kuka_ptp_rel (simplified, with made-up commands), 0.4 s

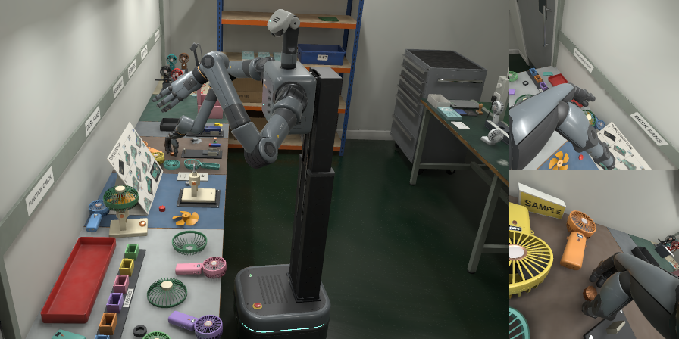R joints 55 67 -117 75 30 -35 136, 534 -529 16, 0 1 -100, 55 -83 0, 39, tips 17 19 124, 26 74 125, 6 75 125, -13 40 67. L joints 35 57 14 119 -119 99 -74, 534 211 584, 48 -70 -53, -63 -69 35, 96, tips 17 13 122, 29 -106 123, 6 -107 125, -18 -107 121. Torso joints 780. Base. Camera 515 1933 1128, -16 -88 -44, -99 16 4

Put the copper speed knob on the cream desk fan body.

R: PTP_REL {A1 -0.12, A2 -0.18, A3 0.03, A4 -0.23, A5 -0.01, A6 0.07, A7 0.05}
R: GRIP(28.2)
R: SET_thumb({thumb_x -0.2, thumb_y 6.0, thumb_z 0.0})
R: SET_index({index_x -0.3, index_y -5.1, index_z 0.0})
R: SET_middle({middle_x 0.0, middle_y -5.0, middle_z -0.1})
